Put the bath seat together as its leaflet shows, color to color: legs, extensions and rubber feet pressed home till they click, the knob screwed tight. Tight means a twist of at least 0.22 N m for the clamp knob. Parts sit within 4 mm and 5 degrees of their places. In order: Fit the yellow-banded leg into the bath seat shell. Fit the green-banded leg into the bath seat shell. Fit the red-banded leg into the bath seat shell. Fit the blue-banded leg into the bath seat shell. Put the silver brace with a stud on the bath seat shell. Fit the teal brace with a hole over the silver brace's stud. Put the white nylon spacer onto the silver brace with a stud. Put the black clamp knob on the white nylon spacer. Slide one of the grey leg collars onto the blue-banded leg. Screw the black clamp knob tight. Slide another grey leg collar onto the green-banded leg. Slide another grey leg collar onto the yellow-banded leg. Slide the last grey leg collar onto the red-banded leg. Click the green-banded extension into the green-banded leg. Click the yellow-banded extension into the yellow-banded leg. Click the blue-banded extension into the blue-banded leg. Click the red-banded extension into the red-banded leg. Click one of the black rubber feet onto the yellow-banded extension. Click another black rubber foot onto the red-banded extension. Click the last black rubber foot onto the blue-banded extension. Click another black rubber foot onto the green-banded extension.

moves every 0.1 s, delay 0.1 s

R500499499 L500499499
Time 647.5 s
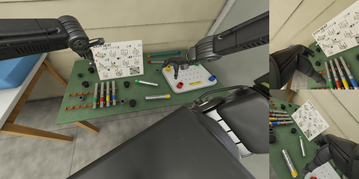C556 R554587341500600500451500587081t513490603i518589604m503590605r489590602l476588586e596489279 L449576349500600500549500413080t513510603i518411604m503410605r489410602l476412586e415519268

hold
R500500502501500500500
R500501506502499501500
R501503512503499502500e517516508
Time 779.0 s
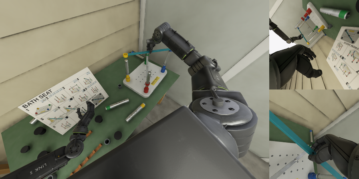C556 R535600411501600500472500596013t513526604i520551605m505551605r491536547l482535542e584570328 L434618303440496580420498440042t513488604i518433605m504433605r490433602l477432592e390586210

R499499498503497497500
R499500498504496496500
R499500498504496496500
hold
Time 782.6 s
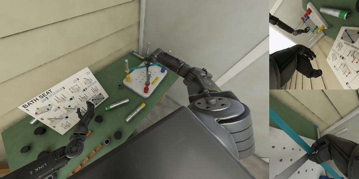C556 R535637410504600505466497594013t513526604i520551605m504551605r491536547l482535542e582583324 L434618303440496580420498440042t513488604i518433605m504433605r490433602l477432592e390586211

hold
hold
hold
R500504499
R500506499
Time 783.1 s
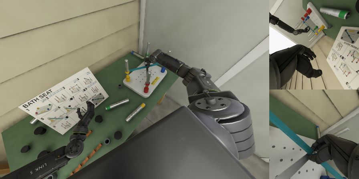C556 R535637411504600505466497594013t512526604i520551605m504551605r491536547l482535542e582583325 L434618303440496580420498440042t513488604i518433605m504433605r490433602l477432592e391586211

R500508499
R501509499
hold
hold
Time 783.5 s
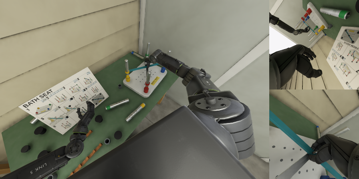C555 R535637412504600505466497594013t512526604i520552605m504552605r491536547l482535542e581583326 L434618304440496580420498440042t513488604i518433605m504433605r490433602l477432592e391586212

hold
R501510500t501509497i499495498m500496498
Rt501500500i500499500m500499500
Rt500499500i500501500m500501500
Rt500498501i500501500m500501500
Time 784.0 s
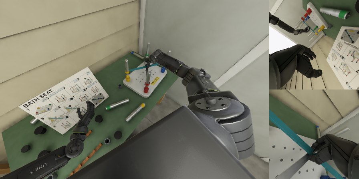C555 R535637412504600505466497594015t512526604i520553606m504553606r491536547l482535542e581583326 L434618304440496580420498440042t513488604i518433605m504433605r490433602l477432592e391586212

Rt500497501i500502500m500502500
Rt500496501i500502500m500502500
Rt501489500i500509499m500509499r500498502l500499503
Rt501485501r500497503
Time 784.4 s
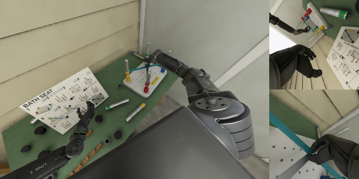C555 R535637412504600505466497594017t511525603i520555606m505555606r491536547l482535542e581583326 L434618304440496580420498440042t513488604i518433605m504433605r490433602l477432592e391586212

Rt502484501i500507500r500499505l501498505
Rt502483502m501504500r500500504l500499502
Rt502482502m501501500r500500503
Rt503481502r500499502l500500501
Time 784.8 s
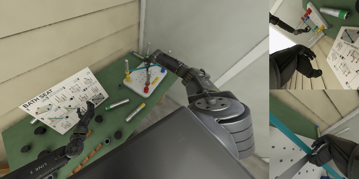C555 R535637412504600505466497594029t512522602i520564606m505564605r491534552l482533547e581583325 L434618304440496580420498440042t513488604i518433605m504433605r490433602l477432592e391586211

R501503497t503479503r500500502
R501495497t503478502r500500502
R501486497t503479502l501500501
R501476498t502485500r500500501l500500501
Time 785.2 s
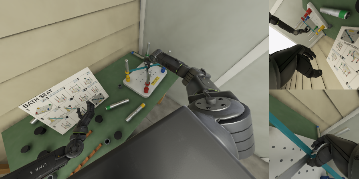C556 R535636411504600504466498594047t514504605i520564606m505564605r491534555l482533548e582583325 L434618303440496580420498440042t513488604i518433605m504433605r490433602l477432592e391586211

R501468499t499502500l500500501
R501467498t498512500l500500501
R500475498t498514500
Rl501500501
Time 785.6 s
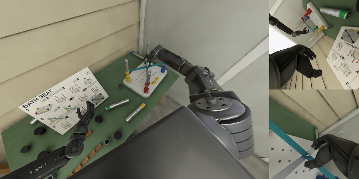C556 R535627411504600505466497594040t513512605i520564606m505564605r491534555l482533549e584580325 L434618303440496580420498439042t513488604i518433605m504433605r490433602l477432592e390586211

hold
R500497499t500502500
R500498499
hold
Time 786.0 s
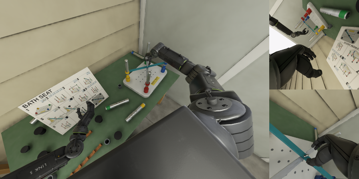C556 R535626410504600505466497594037t513514605i520564606m505564605r491534555l482533550e584579325 L434618303440496580420498440042t513488604i518433605m504433605r490433602l477432592e390586211

hold
Li500499500
Lt500505501i500493501m500496501r500505499l500501500
Lt500513501i501487501m500489501r501522489l502514498
Lt500519500i502482500m501482501r501531473l504530486
Lt500517498i502484498m502482499r502527460l504533469
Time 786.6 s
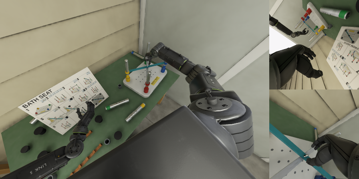C556 R535626411504600505466497594037t513514605i520564606m505564605r491534555l482533550e584579325 L434618303440496580420498440059t513497605i518424606m504426606r490447596l479440591e390586211

Lr501511467l503520464
Lm501494499r500502480l500506474
Lr500500493
Ll500500496
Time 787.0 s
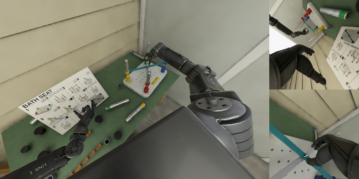C556 R535626411504600505466497594037t513514605i520564606m505564605r491534555l482533550e584579325 L434618303440496580420498440080t512510603i520411604m505411605r491466557l481467553e390586211

L499499499500499498500t500491501i500505501m500506500r501500499l501500497
L499498500499497494500t500485501i500511501m500512500l501500498
L497495502498494489500t500485501i500512501m500512500
L494492504497492483500t500488500i500511500m500512500
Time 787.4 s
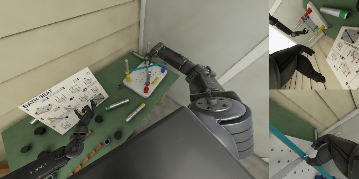C556 R535626411504600505466497594037t513514605i520564606m505564605r491534555l482533550e584579325 L434618303438500578422501438063t513497605i520421606m505421605r492466556l482467550e391586211

L491489505497490480500t500494500i500511500m500512500
L488487507497489478500t500493500i500510500m500511500
L487486508497489477500i500504500m500505500
L485485508497488477500t500499500m500501500
